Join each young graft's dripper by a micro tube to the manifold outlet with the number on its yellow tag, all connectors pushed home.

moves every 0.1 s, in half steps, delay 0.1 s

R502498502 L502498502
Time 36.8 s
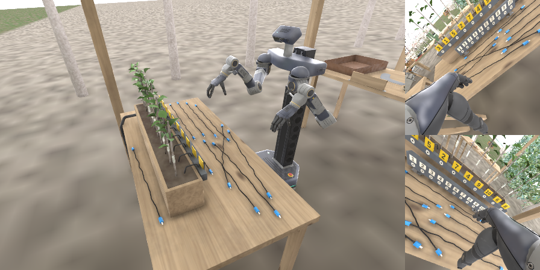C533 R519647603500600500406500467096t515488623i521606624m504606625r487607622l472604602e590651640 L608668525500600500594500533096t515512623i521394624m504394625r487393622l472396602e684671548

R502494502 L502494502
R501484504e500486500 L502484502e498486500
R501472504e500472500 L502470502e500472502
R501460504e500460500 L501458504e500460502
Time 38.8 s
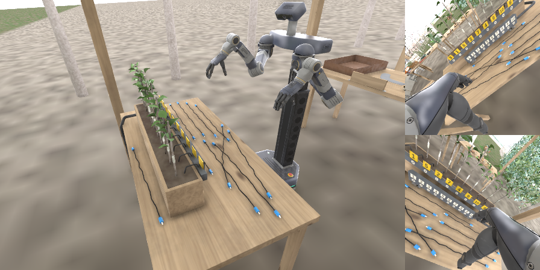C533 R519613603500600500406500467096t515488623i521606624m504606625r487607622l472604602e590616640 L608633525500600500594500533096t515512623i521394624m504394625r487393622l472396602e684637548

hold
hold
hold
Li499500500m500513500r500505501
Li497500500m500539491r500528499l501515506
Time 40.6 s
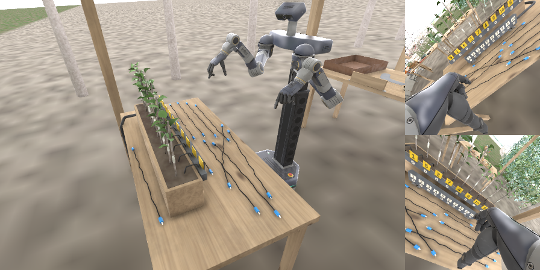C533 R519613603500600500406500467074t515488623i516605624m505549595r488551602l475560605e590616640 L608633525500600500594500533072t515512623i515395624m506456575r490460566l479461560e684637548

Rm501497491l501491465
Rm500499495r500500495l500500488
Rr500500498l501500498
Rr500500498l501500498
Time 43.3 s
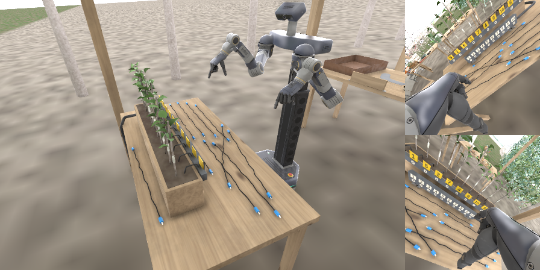C533 R519613603500600500406500467072t515488623i515605624m506544575r490540566l479539560e590616640 L608633525500600500594500533072t515512623i515395624m506456575r490460566l479461560e684637548

R479558537490520500500t500510501i500485501 L493534464511484506500t500490501i500516501
R473578546485526501500t500512501i500483498 L491546453515480509500t500488501i500517498
R470582549485528501500t500513499i500486494 L490550449514478511500t500487499i500514494
R470584551485528501500t500512494i501487483 L491550449514478511500t500488494i501513483
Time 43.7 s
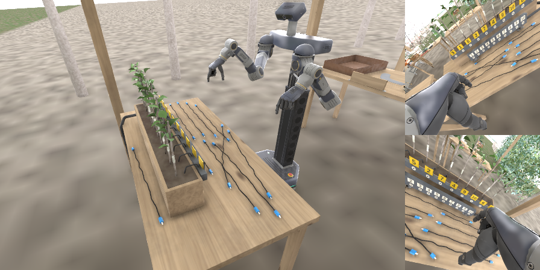C533 R514626610499600492402497482053t515498624i515589624m506544575r490540566l479539560e592630644 L606641517495599509590501545053t515502624i515411624m506456575r490460566l479461560e682643551

R469584553484528501500t500513486i501489485 L491550449517478509500t500487486i501511485
R470584551484528501500t501512484i501490489e517556526 L491548451515478509500t500488484i501510489
R470584551485528501500t501511488i501490497 L492544456513480509500t501489488i501509497
R470584549485528501500t501512494i500495500 L496534467511484506500t501488494i500505500e493508503
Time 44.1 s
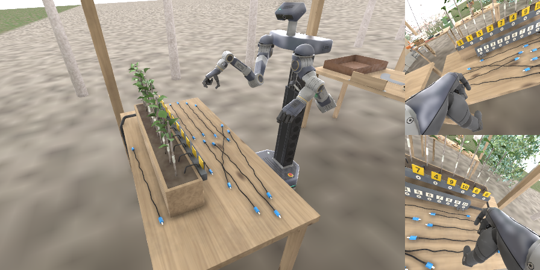C533 R506647622495598479400496506028t516516608i517573607m506544575r490540566l479539560e595644650 L603653505484597521580500560028t516484608i516427607m506456575r490460566l479461560e679647553

R470584551485528501500t501510498i501495500 L498520481505490505500t501490498i500505500e498502502
R472584552485528501500t500502499i501496499m500500499r500500499l500501499 L499508494502496502500t500498499i501505499m500500499r500500499l500500499
R472584550485528501500t501510497i503485494m500500497r500500497l500500498 Lt501490496i503515494m500500497r500500498l500500498
R472582548485528501500t500499500i500499500m501500500r500500499l500500499 Lt500501500i500501500m500500499r500499500l500500499
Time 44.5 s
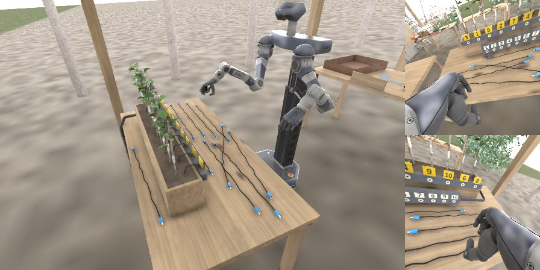C533 R500663631490595471403497525017t517523606i518568607m506544574r490540566l479539560e598653657 L603657502481595523577500564017t517477606i517432607m506456574r490460566l479461560e679648554

R475574544485526501500t500501500i499502501m500500501r500500501 Lt500499500i499498501m500500501r500500501l500500501
R481556533490520500500i498508503 Lt500503502i498492503l500500501
R488536522494512501500 Lm500500501
R496516511
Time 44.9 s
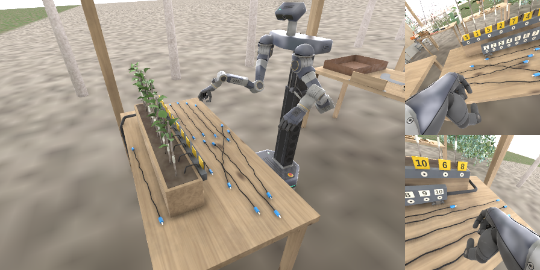C533 R494679639484592465409500542016t517525606i517568607m506544574r490540566l478539559e600658662 L602657502481596523577500564016t517475606i517432607m506456574r490460566l479461560e679648554

L502498502
R502498502500502500500
hold
hold
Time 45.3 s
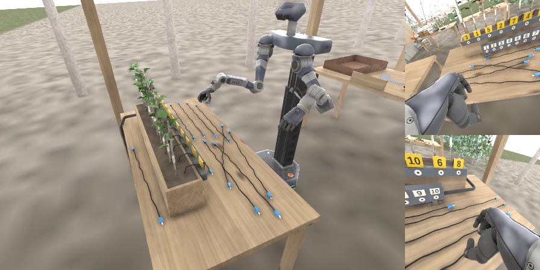C533 R494679639483592465410500543016t517525606i517569607m506544574r490540566l478539559e600658662 L602657502481596523577500564016t517475607i517431607m506456574r490460566l479461560e679648554

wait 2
R503498505 L501496504
L503494505
hold
R502498502
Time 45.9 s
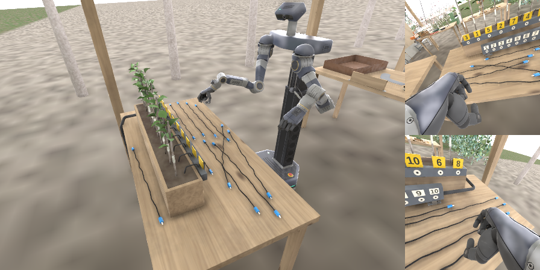C533 R494679639483592465410500543016t517525606i517569607m506544574r490540566l478539559e600658662 L603656502481596523577500564016t517475607i517431607m506456574r490460566l479461560e679648554

hold
hold
B503499501
B511497502
B522495504
